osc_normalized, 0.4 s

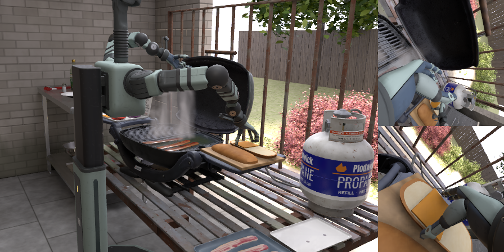R 572 -261 302, 2 0 -100, 100 7 2, 81, tips 13 -16 100, 17 92 103, 4 95 102, -10 96 99. L 466 116 658, 68 -73 1, -48 -43 77, 39, tips 12 -4 104, 13 -74 105, 6 -37 62, -8 -34 55. Base. Camera -490 -1536 772, 49 84 -24, 87 -50 2

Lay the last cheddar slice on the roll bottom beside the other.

[0.001, 0.001, 0.065, 0.000, 0.000, 0.000, -1.00, 0.000, 0.000, 0.000, 0.000, 0.000, 0.000, 0.000, 0.000, 0.000, 0.000, 0.000, 0.000, 0.000, 0.000, 0.000, 0.000, 0.000, 0.000, 0.03, 0.000, 0.000, 0.000, 0.000, 0.000, 0.000, 0.000, 0.000, 0.000, 0.000, 0.000, 0.000, 0.000, 0.000, 0.000]
